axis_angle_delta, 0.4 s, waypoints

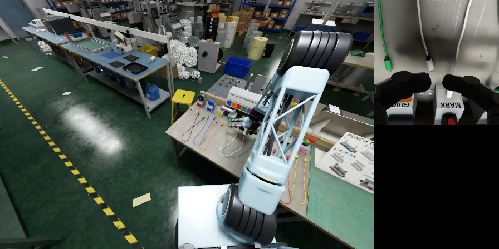R 621 -304 92, 22 -9 -97, 58 81 5, 14, tips 0 -20 158, 30 125 157, 0 18 160, -30 125 157. Base. Camera 18 199 901, 65 -3 -76, -5 -100 0

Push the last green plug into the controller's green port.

position: -4.6 -8.6 -1.5; rotation: 0.38 0.66 -0.65 1.3; gripper: 1.4; thumb: 0.0 0.0 0.0; index: 0.0 0.0 0.0; middle: 0.0 0.1 0.0; ring: 0.0 0.0 0.0
base: 0.0 0.0 0.0
